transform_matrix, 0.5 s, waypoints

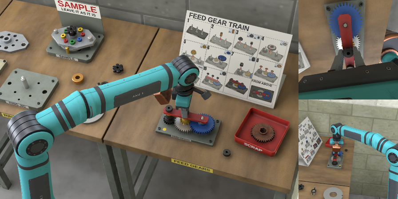R 559 -410 99, 0 0 -100, -99 -14 0, 27. Camera -524 -809 1565, 57 29 -77, 36 -93 -8
matrix: 0.135 -0.991 0.002 0.559 -0.991 -0.135 -0.001 -0.410 0.001 -0.001 -1.000 0.099; gripper: 0.027

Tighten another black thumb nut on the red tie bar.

matrix: -0.888 -0.460 -0.002 0.558 -0.460 0.888 0.001 -0.410 0.001 0.002 -1.000 0.098; gripper: 0.022
